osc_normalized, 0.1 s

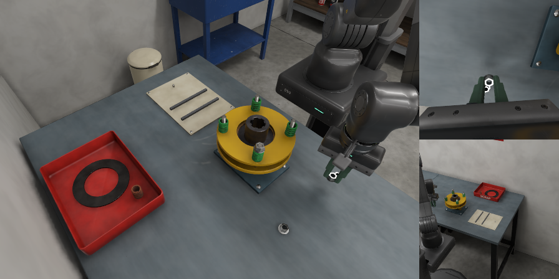R 406 235 52, 0 0 -100, 22 -98 0, 16. Base. Camera 843 299 581, -41 -49 -77, -76 65 -1

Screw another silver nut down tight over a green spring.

[0.010, -0.047, 0.132, 0.000, -0.001, 0.295, 0.86, 0.000, 0.000, 0.000]
